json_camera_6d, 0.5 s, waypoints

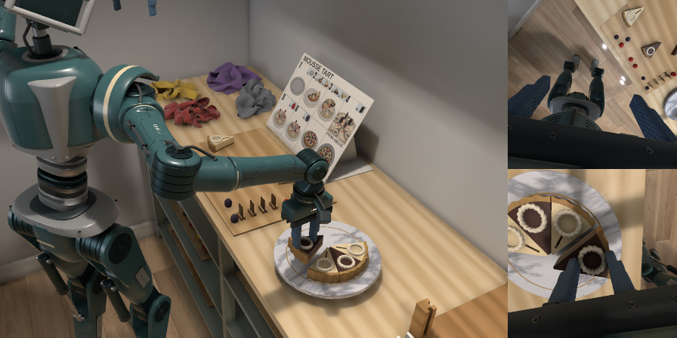R 120 166 1161, 0 83 56, -86 29 -43, 37. L -332 -448 1369, 0 82 57, 90 24 -36, 110. Base. Camera 928, 0 -82 -57
{"right": {"position": [0.120, 0.166, 1.161], "rotation": [0.517, 0.480, -0.709, -0.856, 0.289, -0.429], "gripper": 0.037}, "left": {"position": [-0.332, -0.448, 1.369], "rotation": [0.431, -0.513, 0.742, 0.902, 0.243, -0.356], "gripper": 0.110}, "base": [0.000, 0.000, 0.000]}

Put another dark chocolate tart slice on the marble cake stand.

{"right": {"position": [0.121, 0.174, 1.170], "rotation": [0.517, 0.480, -0.709, -0.856, 0.291, -0.427], "gripper": 0.037}, "left": {"position": [-0.332, -0.448, 1.369], "rotation": [0.430, -0.514, 0.742, 0.903, 0.243, -0.355], "gripper": 0.110}, "base": [0.000, 0.000, 0.000]}
